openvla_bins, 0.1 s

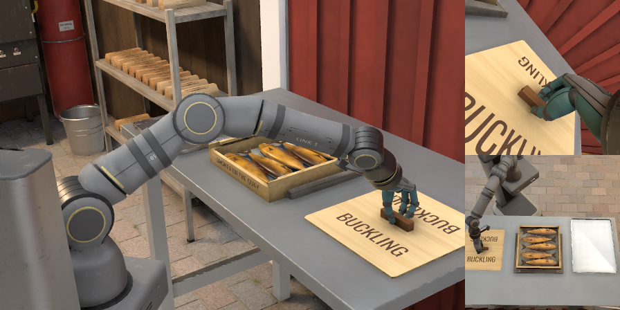R 340 128 1256, 5 91 41, 86 -25 44, 14, tips 13 26 104, 18 52 105, 3 53 105. Base. Camera 1525, -5 -91 -41

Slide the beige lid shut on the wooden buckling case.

128 125 126 128 128 128 1 128 128 128 128 127 128 128 127 128 128 128 128
